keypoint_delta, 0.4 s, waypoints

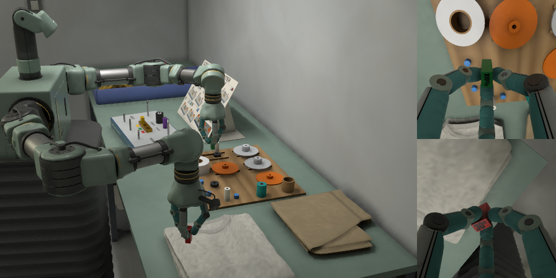R -51 701 1042, 0 100 1, -95 0 -32, 10, tips 0 -15 146, 9 6 146, -12 7 147. L 17 707 1629, 0 100 0, 77 0 64, 10, tips 0 15 147, 12 -7 147, -9 -5 146. Base. Camera 866, 0 40 92, 100 0 0

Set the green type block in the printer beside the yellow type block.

R501496510489501494509501501t500509496i497499499m507491495 L500502510493500492508500505t500491496i490510493m505503497 B492578598
